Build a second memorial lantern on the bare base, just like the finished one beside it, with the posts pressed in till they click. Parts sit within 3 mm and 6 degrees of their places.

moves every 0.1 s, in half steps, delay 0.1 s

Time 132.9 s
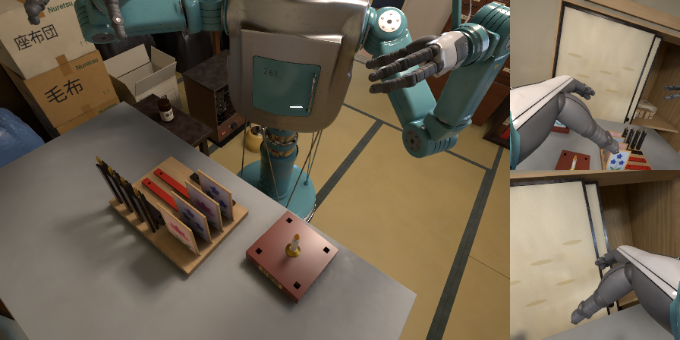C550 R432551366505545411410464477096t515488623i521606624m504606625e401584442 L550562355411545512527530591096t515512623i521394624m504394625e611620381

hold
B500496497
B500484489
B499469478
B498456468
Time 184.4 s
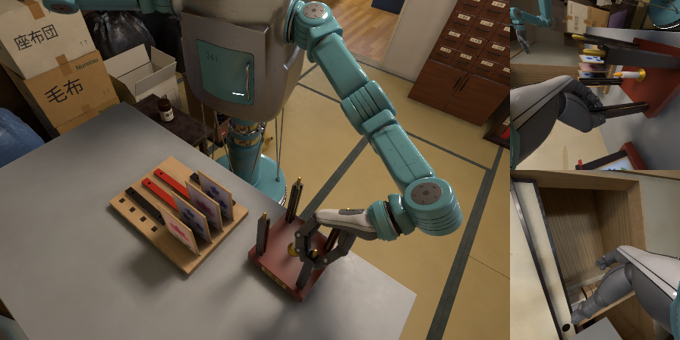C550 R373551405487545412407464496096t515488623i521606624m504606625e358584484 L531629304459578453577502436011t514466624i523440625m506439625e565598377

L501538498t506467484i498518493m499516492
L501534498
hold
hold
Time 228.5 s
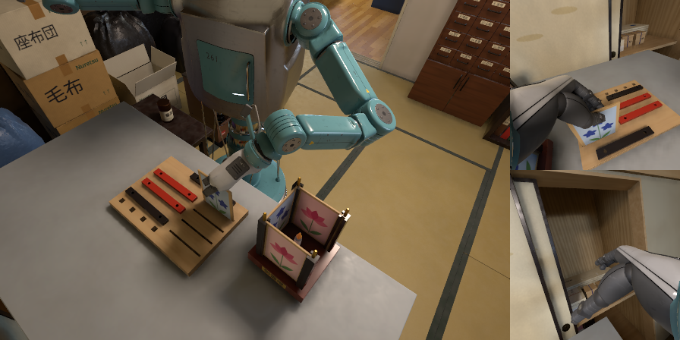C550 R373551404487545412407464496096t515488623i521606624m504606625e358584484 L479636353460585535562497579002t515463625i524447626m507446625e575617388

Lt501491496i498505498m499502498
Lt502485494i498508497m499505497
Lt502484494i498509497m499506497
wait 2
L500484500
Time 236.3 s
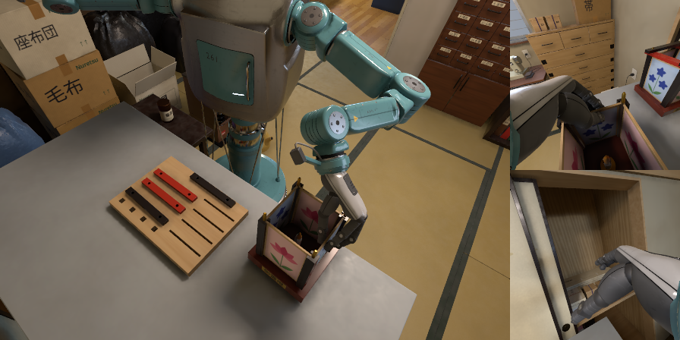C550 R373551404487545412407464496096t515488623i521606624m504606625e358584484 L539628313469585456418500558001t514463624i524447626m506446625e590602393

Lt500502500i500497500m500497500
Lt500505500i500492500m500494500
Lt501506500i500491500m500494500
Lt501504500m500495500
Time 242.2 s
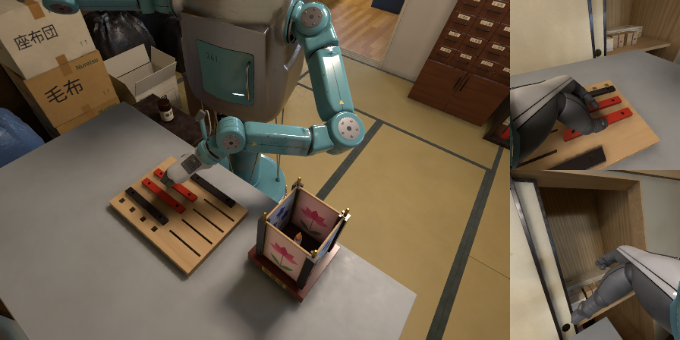C550 R373551404487545412407464496096t515488623i521606624m504606625e358584484 L449654372455582535561500580015t515474624i515432625m506457574e558624385

L502540501t500497500i500501500
L502544501t500495500i500504500
L500534500t500495500
L500518500t500495500i500504500
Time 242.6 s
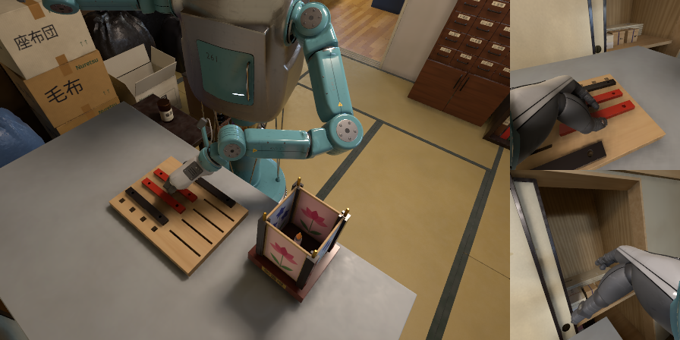C550 R373552404487545412407464496096t515488623i521606624m504606625e358584484 L449662372455582535561500580010t515471624i515434625m506457574e558627386

L500506500t500496500i500504500
Lt499498500i500499500
Lt500495499i501504499
Lt500490496i502509497m500500497
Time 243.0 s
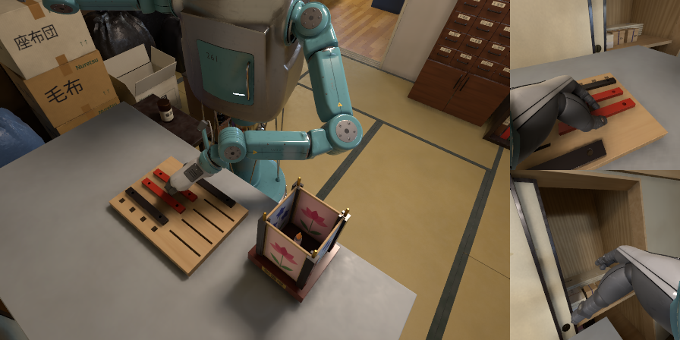C550 R373551404487545412407464496096t515488623i521606624m504606625e358584484 L449662372454582535561500580008t516469625i515436625m506457574e558627387

Lt500486495i502514496
Lm500500497
Lm500500497
L500502500m500500497
L502490501m500500497
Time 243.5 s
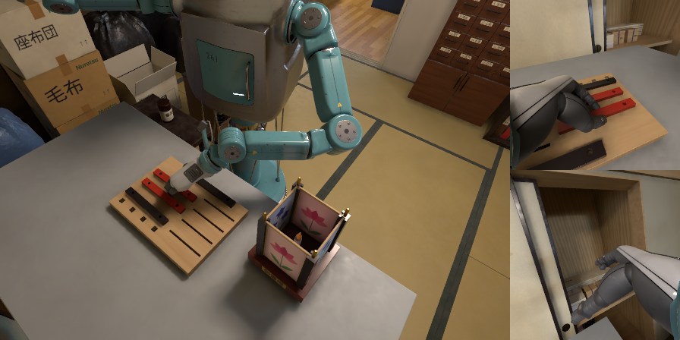C550 R373551404487545412407464496096t515488623i521606624m504606625e358584484 L449663372454582535561500580005t517467624i516438625m506457570e558627387

L504474498
L514456492500494500500t500490497i501510497m500500497
L528450484500488500500t500494498i501506498m500500497
L544440475500480500500t500496499i500505499m500500497e538470494
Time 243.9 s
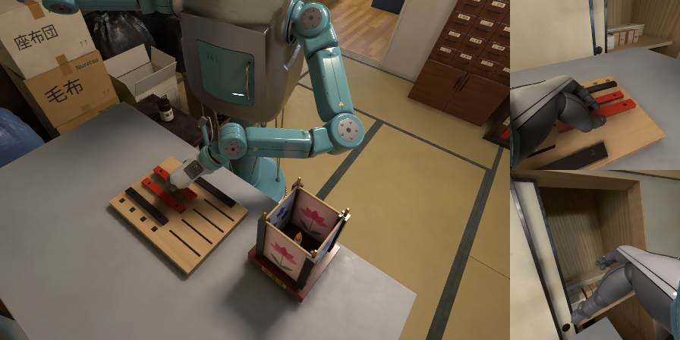C550 R373552404487545412407464496096t515488623i521606624m504606625e358584484 L450658371454582534559500581005t516467624i516437625m506456567e559626386

L557432466500472500500m500499498e548464497
L566430462500468500500e550464501
L569434461500468500500t500494499i501506498e551464504
L572438459500468500500t500495499
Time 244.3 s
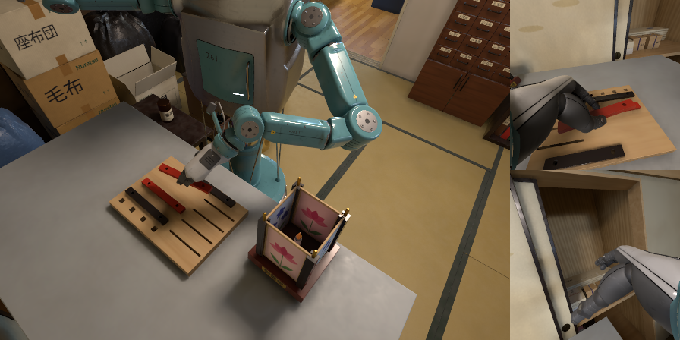C550 R373551404487545412407464496096t515488623i521606624m504606625e358584485 L461644364448582525543500590007t516468624i515437625m506456564e568619386

L573438457500466500500t501493498i501506498
L573440457500464500500t501494499i501504499
L573444457501464498500
L575446458501464498500t501493498i501506498
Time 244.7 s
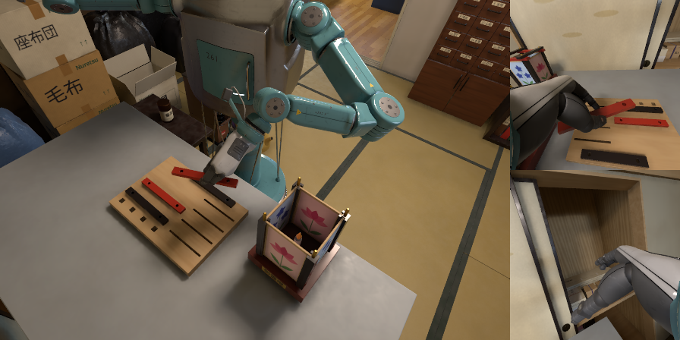C550 R373551404487545412407464496096t515488623i521606624m504606625e358584485 L477631354443582510519500598007t516468624i515437625m506456564e579611388

L576446456500464500500t500495499i500505499
L574450455500464500500
L574452455500464500500
L574454455500464500500t500494498i501507498e526464511
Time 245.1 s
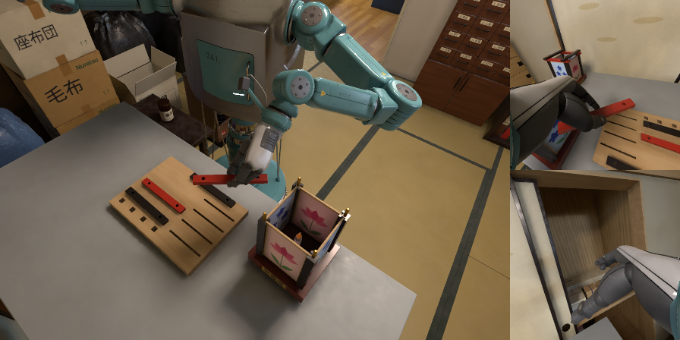C550 R373551404487545412407464496096t515488623i521606624m504606625e358584485 L493619345443582495492500600007t516468624i515436625m506456564e586604390

L574458455501464498500
L573462457501464498500
L573464457500464500500
L574468455498464499500
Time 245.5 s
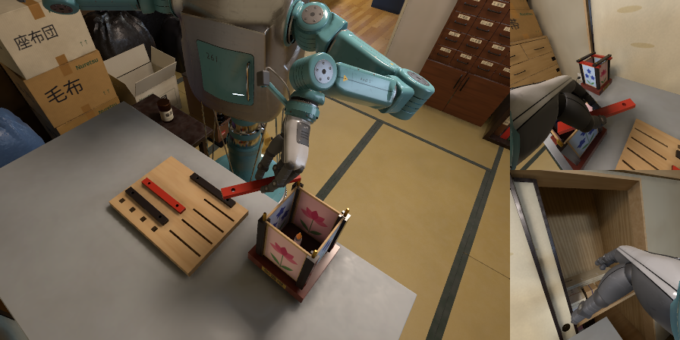C550 R373551404487545412407464496096t515488623i521606624m504606625e358584484 L509610335446582481466499594006t516468624i515437625m506456564e590598392

L574474455498464499500
L573480454500464500500
L572488456500464500500
L564502461501468498500
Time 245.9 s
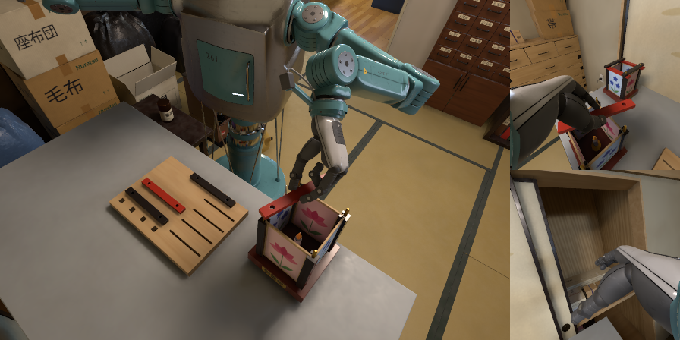C550 R373551404487545412407464496096t515488623i521606624m504606625e358584484 L525604324453582467442500582006t516468624i515437625m506456564e592595393

L556514467501472498500
L543528474500478500500
L532540481498484499500
L519544488498490499500
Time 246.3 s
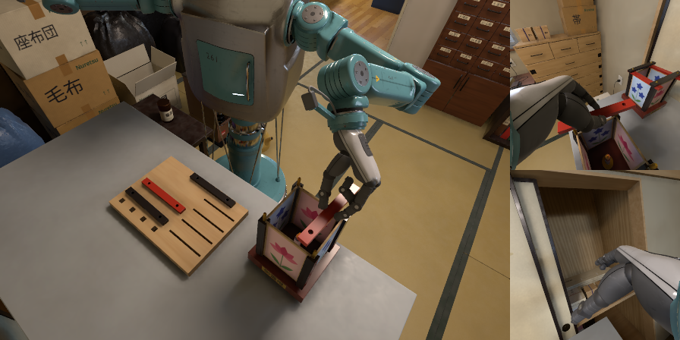C550 R373552404487545412407464496096t515488623i521606624m504606625e358584484 L538607317461582458427499568006t516468624i515437625m506456564e593595394

L507540495
L503524499500498500500
hold
hold
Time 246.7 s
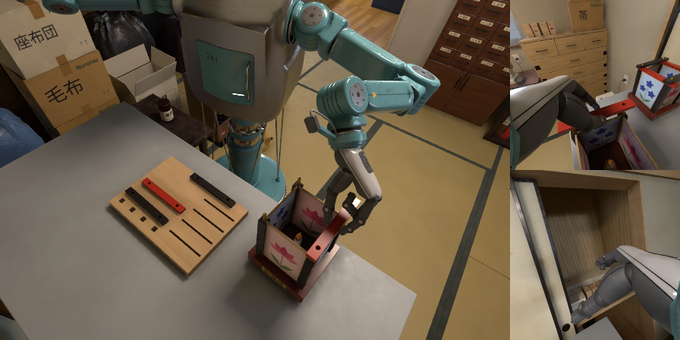C550 R373552404487545412407464496096t515488623i521606624m504606625e358584484 L541614315463582456423500564006t516468624i515437625m506456564e594597396

L498500499
L497504501499498502500
L497510501
L500518500
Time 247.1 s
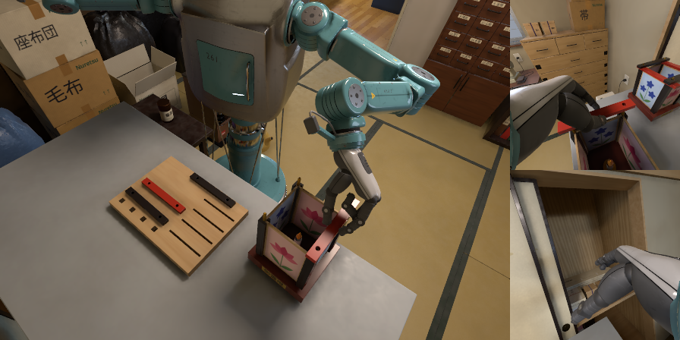C550 R373551404487545412407464496096t515488623i521606624m504606625e358584484 L540615315463581455423500563006t516468624i515437625m506456564e594597395

L500522500
L500524500
L500522500
L500520500t502494499i501506499m500500501
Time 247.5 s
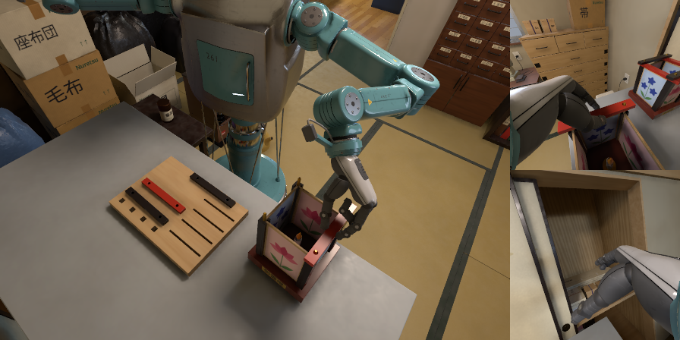C550 R373551404487545412407464496096t515488623i521606624m504606625e358584484 L540620315463581455423500563006t516468624i515437625m506456564e595598396

L500512500e503494502
hold
L500502500
hold
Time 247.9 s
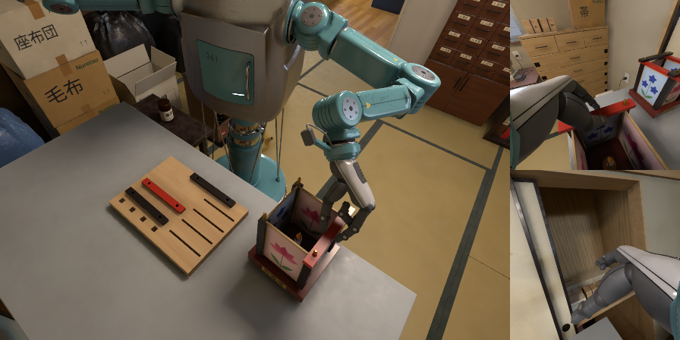C550 R373551404487545412407464496096t515488623i521606624m504606625e358584484 L540622315463581455423500563007t517468624i516437625m506456564e595597397

Lt500495499i500505499
Lt500498500i500502500
Lt500501500i500499500
Lt500501500i500499500
Lt500502500i500498500
Lt500502500i500497500
Lt500504500i500496500
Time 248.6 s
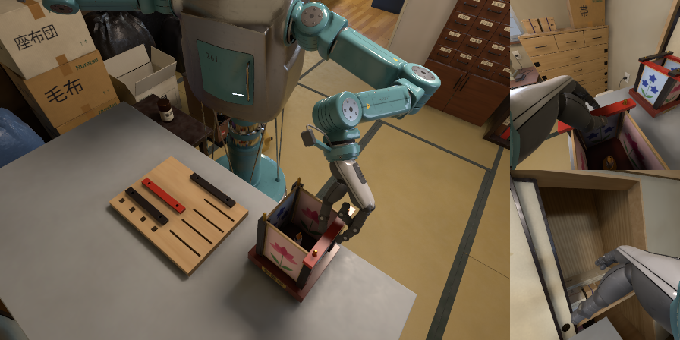C550 R373552404487545412407464496096t515488623i521606624m504606625e358584484 L540622315463581455423500563010t516470625i515435626m506456565e595598397

Li500498500m500500502
Lt499503500m500499504
Lm500499505
Lm500499504
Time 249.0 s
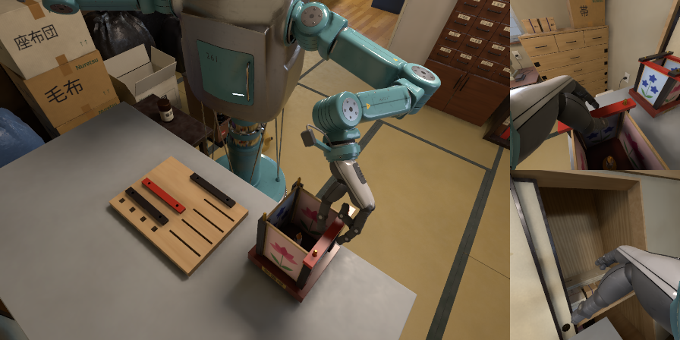C550 R373551404487545412407464496096t515488623i521606624m504606625e358584484 L540622315463581455423500563015t516474625i515432626m506455567e595598397

Lm500502505
L500496500m500502504
L500484500m500501503
L499468502
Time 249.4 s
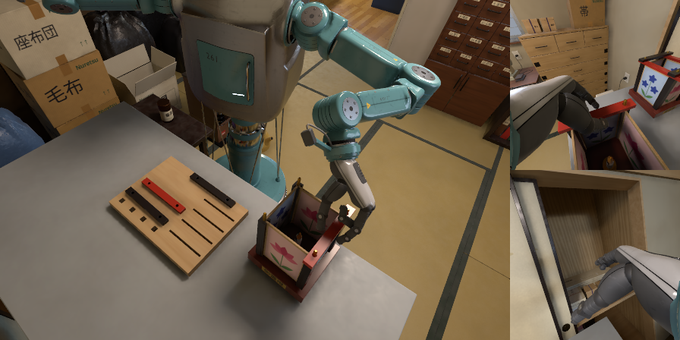C550 R373551404487545412407464496096t515488623i521606624m504606625e358584484 L540621315463581455423499563015t515474625i515432626m506457573e595597397

L496450502500502500500
L491438504500504500500
L479438509500510500500
L469444514500516500500
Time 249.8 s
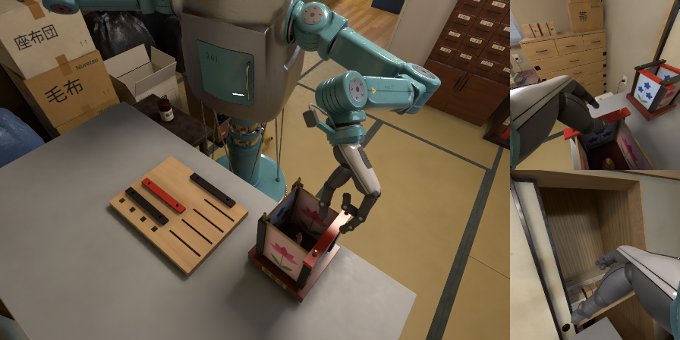C550 R373551404487545412407464496096t515488623i521606624m504606625e358584484 L539610316462581456424500565015t515474625i515432626m506457574e594596395

L459458520500520500500
L448472526500524500500
L436490530500530500500
L427502534500534500500
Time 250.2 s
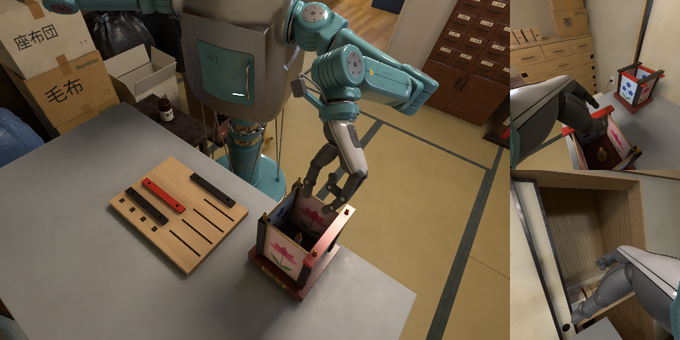C550 R373551404487545412407464496096t515488623i521606624m504606625e358584484 L529602321455581463436500576015t515474625i515432626m506457574e591595392

L422514536500536500500
L422524536500536500500e486508492
L422532536500536500500
L421536537500538500500
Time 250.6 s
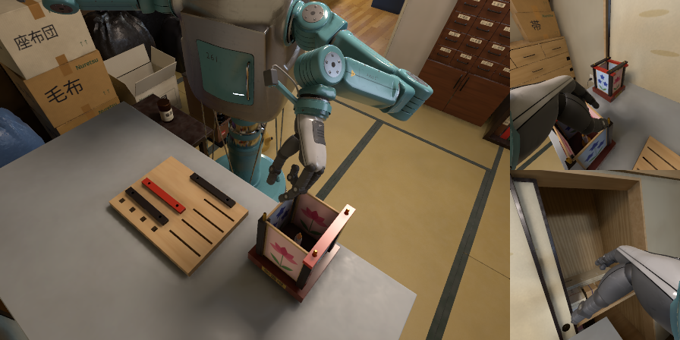C550 R373551404487545412407464496096t515488623i521606624m504606625e358584484 L512606329448582476458500591015t515474625i515432626m506457574e588597390

L421542537500538500500
L420544535500536500500
L422548536500536500500
L422550536502538501500
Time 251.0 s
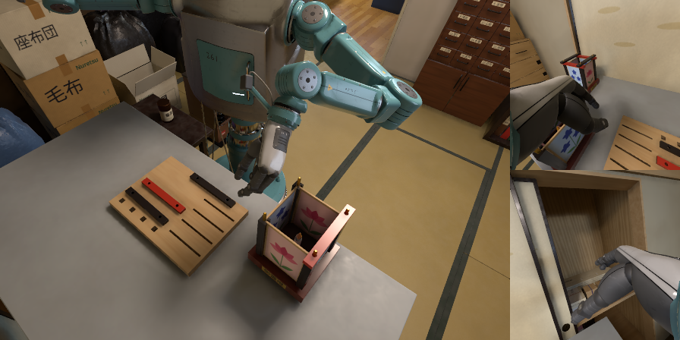C550 R373552404487545412407464496096t515488623i521606624m504606625e358584485 L494615337444582490484500599015t515474625i515432626m506457574e583602388

L421554537502538501500e469528489
L419554536499536502500e466528487
L419556536499536502500
L420558535500536500500
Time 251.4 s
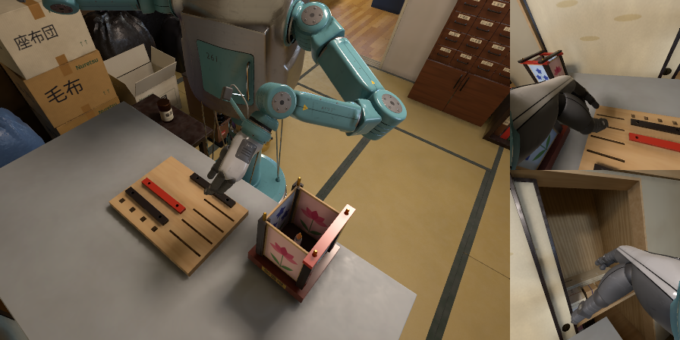C550 R373552404487545412407464496096t515488623i521606624m504606625e358584484 L477626346443582506511500599015t515474625i515432626m506457574e577609385

L422558536500536500500
L422560536500534500500
L422562536500534500500
L423562534500534500500
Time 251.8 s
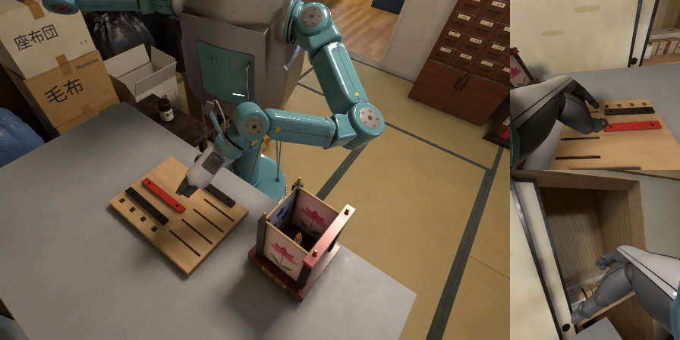C550 R373551404487545412407464496096t515488623i521606624m504606625e358584484 L460639354447582521537500593015t515474625i515432626m506457574e566616383

L428558533499532502500
L435554529499530502500
L449544524500524500500e457510498
L463530516500516500500e469502498
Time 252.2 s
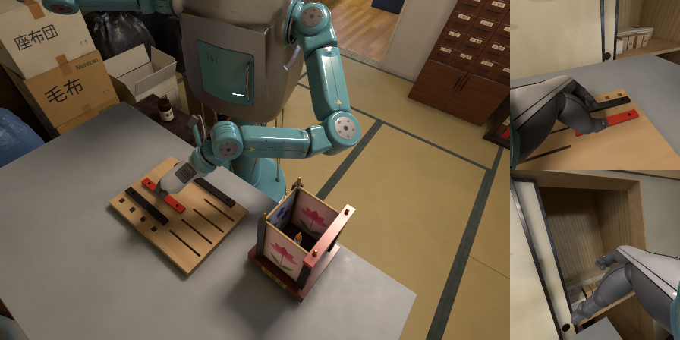C550 R373551404487545412407464496096t515488623i521606624m504606625e358584484 L446652361453582533558500582015t515474625i515432626m506456574e554623383

L483514506
hold
L500500500500500500500
L500500500
hold
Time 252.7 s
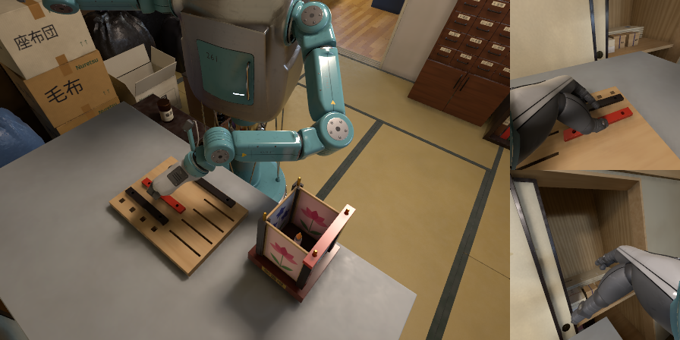C550 R373552404487545412407464496096t515488623i521606624m504606625e358584484 L442654363455582536562500579015t515474625i515432626m506457574e550623383

L501504498
L500520500
L500538500t500496500i500504500
L500542500t500494500i500506500
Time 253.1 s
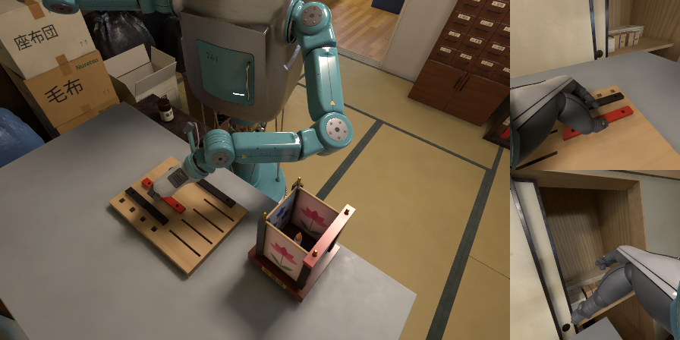C550 R373551404487545412407464496096t515488623i521606624m504606625e358584485 L442657363455582535562500579015t515474625i515432626m506457574e550624383

L500534500t500494500i500506500
L500518500t499494500i500507500
Lt500498499i500503499
Lt500493497i501508497m500500499
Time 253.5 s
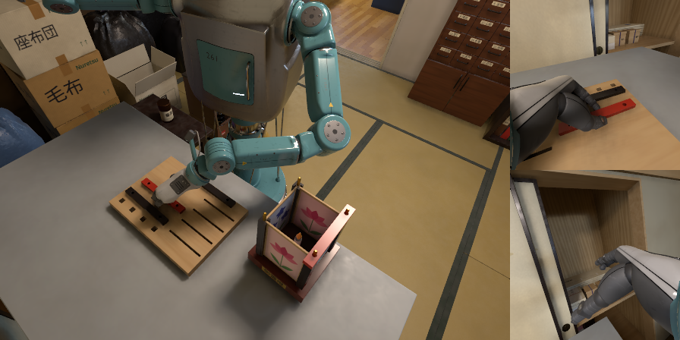C550 R373551404487545412407464496096t515488623i521606624m504606625e358584484 L442662363455582535562500579007t516469625i515437626m506456574e549626385

Lt500488496i502513496m500500497
L501506503t500484495i502514495
Lm500500497
Li502514495m500500497
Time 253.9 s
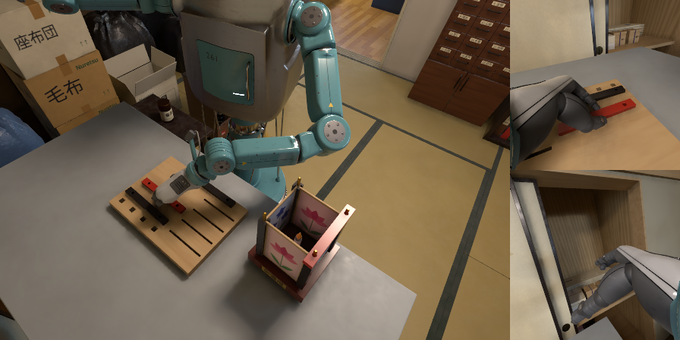C550 R373551404487545412407464496096t515488623i521606624m504606625e358584485 L442663363455582535562500579006t516469624i515439625m506456571e549626385

Lm500500497
L500502500m500500497
L503490499
L508476498500496500500m500500497
L523462492500488500500t501487496i502512496m500500497
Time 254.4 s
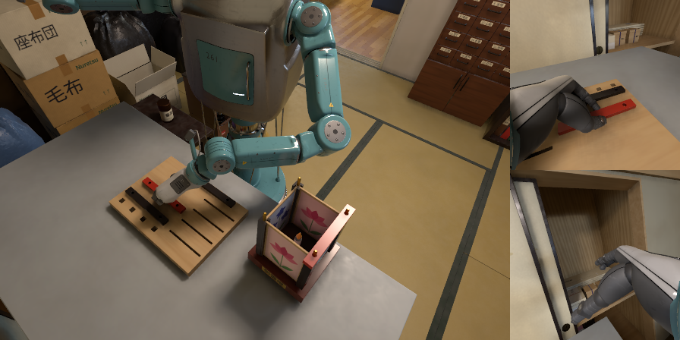C550 R373552404487545412407464496096t515488623i521606624m504606625e358584485 L443661363455582535562500579006t515469624i515439625m507456567e550626384

L538458487500478500500t500492498i501508498m500500497
L551454483500470500500t500493498i501506498m500499498
L562452480500466500500
L566450478500464500500
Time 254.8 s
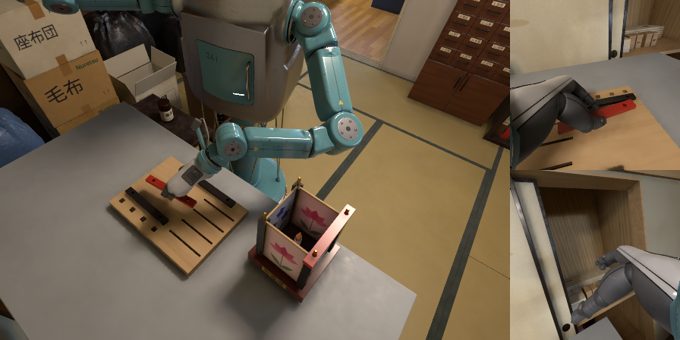C550 R373551404487545412407464496096t515488623i521606624m504606625e358584485 L451652359449582527547500588007t515469624i515438625m507455564e556624385

L566452478500462500500t501492498i502509498
L566456478500462500500t501490497i502510497e542478503
L566456478501462498500t501489497i501512497
L564456477501462498500t501490498i501510497m500500499
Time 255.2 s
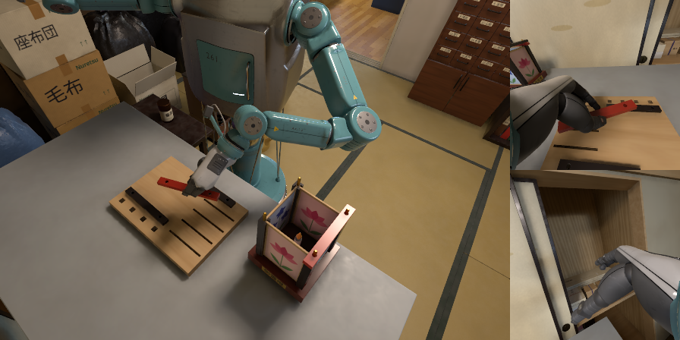C550 R373552404487545412407464496096t515488623i521606624m504606625e358584485 L465642354444582511520500598007t515469624i516438625m507455563e567621386

L563458479500464500500t501489497i501511496
L563460479500464500500t501487497i502513496
L566460478500462500500t501486496i502514496
L564460477500462500500t502485495
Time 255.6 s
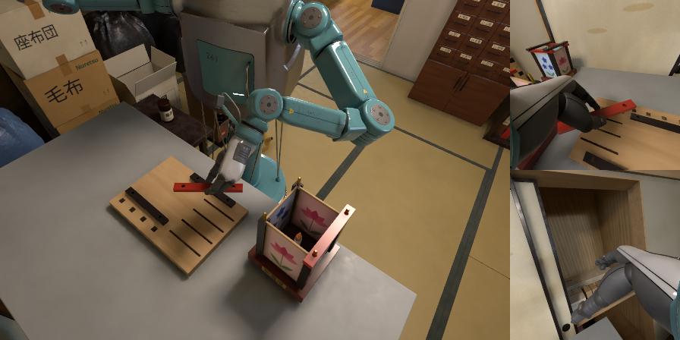C550 R373551404487545412407464496096t515488623i521606624m504606625e358584484 L479633349443582496492500600007t515468624i515439625m507455563e573617387

L563462479501462498500i503515495
L563462479501462498500e515474497
L563464479500462500500
L564464477500462500500t501488497i501513496
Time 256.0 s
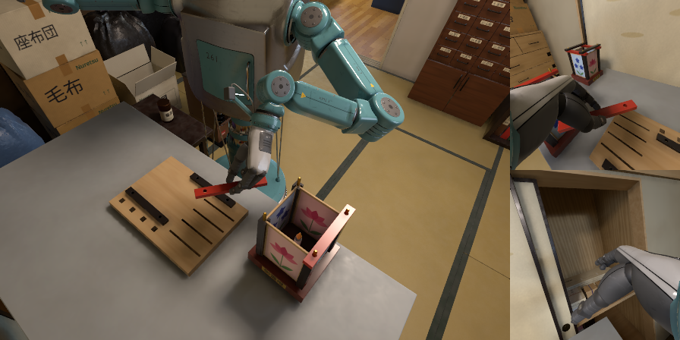C550 R373551404487545412407464496096t515488623i521606624m504606625e358584484 L493624343446582480465500594006t515468624i516439626m507455562e577612387

L561466478501462498500t502489497i501511496
L561466478499462497500t501494499i500507498
L561470478498464499500t501492498i501508498
L559474478500466500500t501493498i501507498
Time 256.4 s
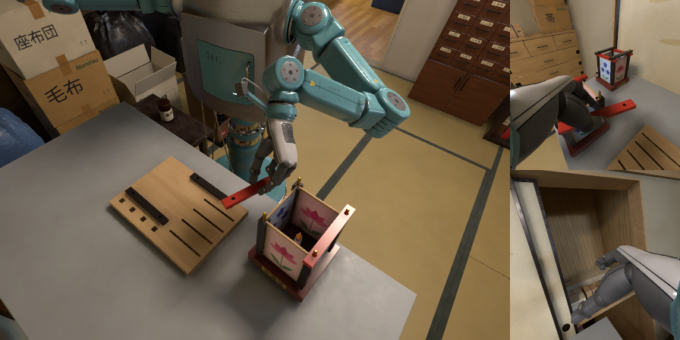C550 R373552404487545412407464496096t515488623i521606624m504606625e358584485 L507617338454582465440500580007t515469625i515439626m507455562e579609387

L552480482500468500500m500500501
L538492485501476498500
L527502490501484498500
L515502495500492500500
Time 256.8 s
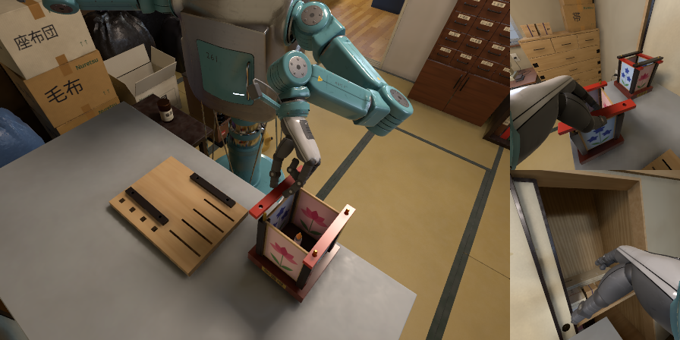C550 R373552404487545412407464496096t515488623i521606624m504606625e358584485 L517614334462582457425500566007t516469624i515438626m507455563e580607387

hold
hold
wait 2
L497502501500498500500
L497504501
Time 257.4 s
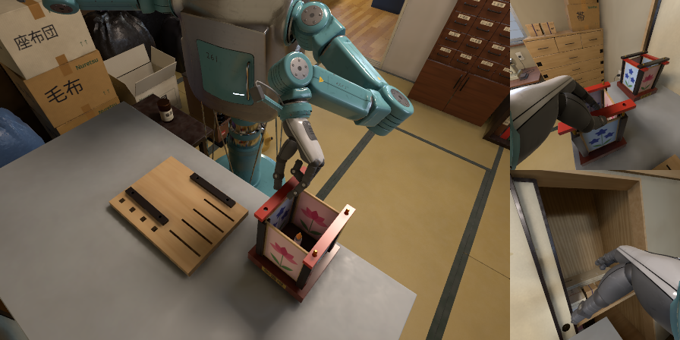C550 R373551404487545412407464496096t515488623i521606624m504606625e358584485 L519614334463582456424500565007t516469624i515438626m507455563e580607387

L500510500500498500500
L500518500e507500504
L500522500
L500522500
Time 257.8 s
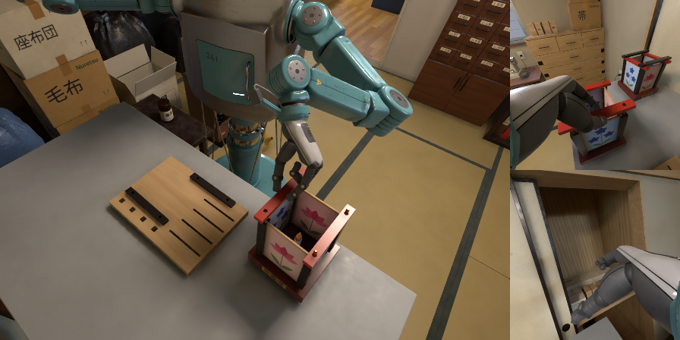C550 R373551404487545412407464496096t515488623i521606624m504606625e358584484 L518616334463582456423500564007t516469624i515438626m507455563e580607387

L500522500
L500520500
L500514500
hold
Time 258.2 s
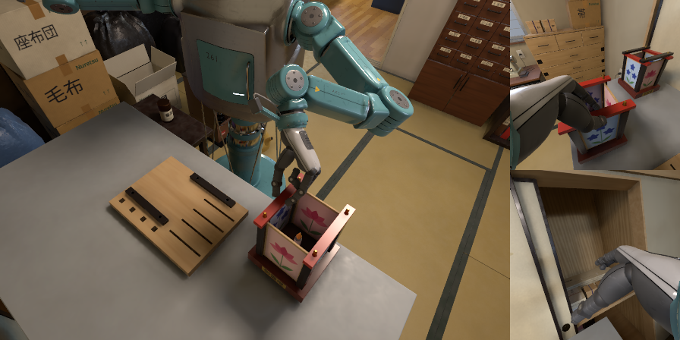C550 R373551404487545412407464496096t515488623i521606624m504606625e358584484 L518621334463582456423500564007t516469624i515438626m507455563e582608388

hold
Lt500495499i501505499m500500501
Lt500498500i500502500
L500500500t500501500i500499500m500500499
Lt500501500i500499500m500500499
Lt500502500i500498500
Lt500502500i500498500
Lt500504500i500495500m500500502
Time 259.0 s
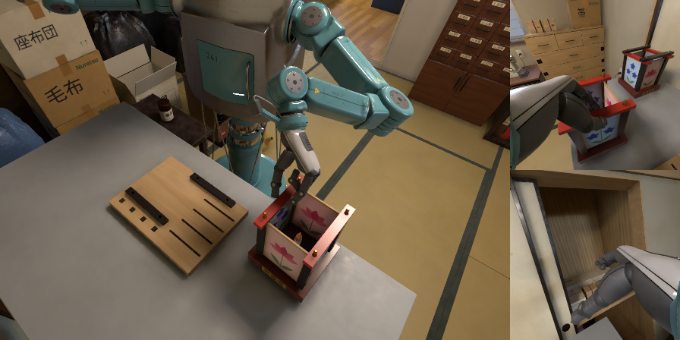C550 R373552404487545412407464496096t515488623i521606624m504606625e358584485 L518621334463582456423500564011t516471625i516436626m507455563e582609389

Lt500503500
Lm500502507
Lm499502508
Lm499501507
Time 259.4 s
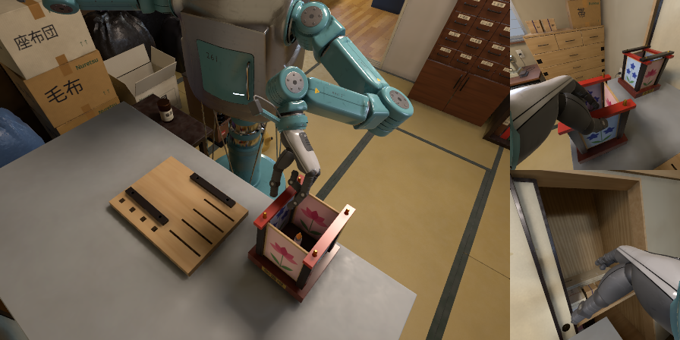C550 R373551404487545412407464496096t515488623i521606624m504606625e358584485 L518621334463582456423500564015t515474625i516432626m507457568e582609389

Lm500500502
L500496500m500499502
L500484500
L497470501
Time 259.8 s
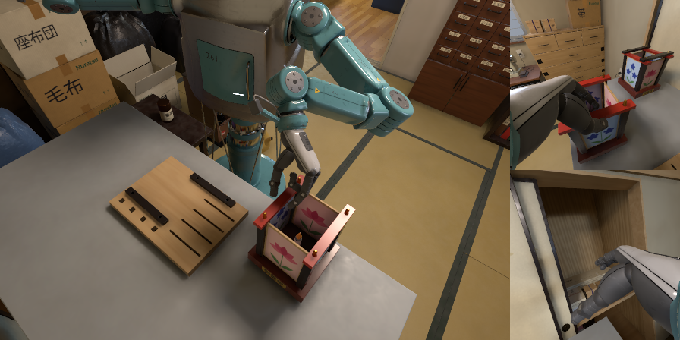C550 R373551404487545412407464496096t515488623i521606624m504606625e358584484 L518621334463582456423500564015t515474625i516431626m506457573e582609389

L492464502500504500500m500500501
L484464504500510500500
L474474506500516500500
L464486507500520500500
